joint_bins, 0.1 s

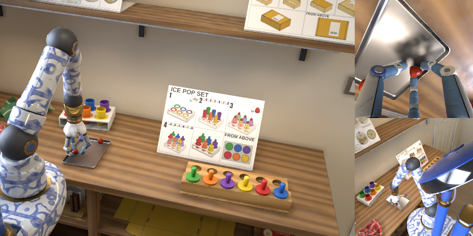R joints 16 35 20 124 -26 25 -78, 434 11 20, 1 1 -100, -22 97 1, 33, tips 0 -25 146, 21 13 146, -21 12 146. Torso joints 582. Base. Camera -800 -649 957, 86 17 -48, 23 -97 8

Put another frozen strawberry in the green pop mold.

128 128 128 128 128 128 128 62 128 127 129 129 128 129 128 128 128 128 128 128 128
